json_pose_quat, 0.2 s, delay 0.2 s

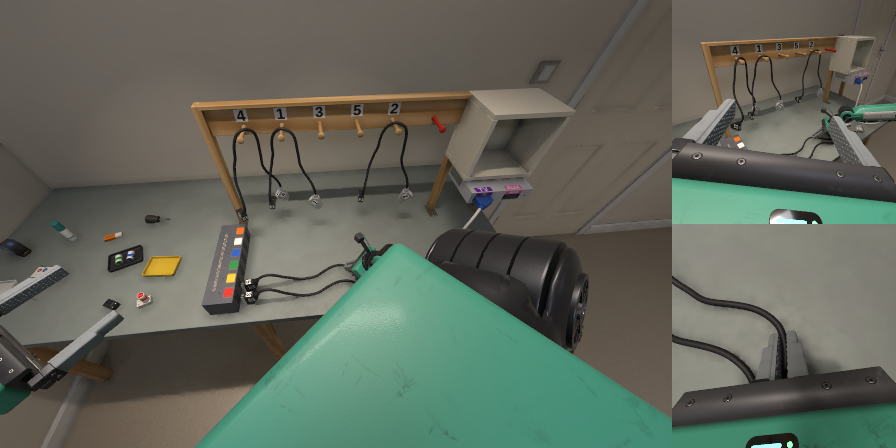R 406 -446 16, 63 8 -77, 14 -99 0, 8. L 471 72 470, 24 -97 -7, -96 -23 -16, 110. Camera 105 -56 803, 45 -48 -75, -73 -68 0
{"right": {"position": [0.406, -0.446, 0.016], "rotation": [0.022, -0.940, -0.066, -0.335], "gripper": 0.008}, "left": {"position": [0.471, 0.072, 0.470], "rotation": [0.376, 0.538, -0.496, 0.569], "gripper": 0.110}}

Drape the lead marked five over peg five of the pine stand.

{"right": {"position": [0.407, -0.448, 0.029], "rotation": [0.017, -0.940, -0.065, -0.335], "gripper": 0.000}, "left": {"position": [0.471, 0.071, 0.470]}}
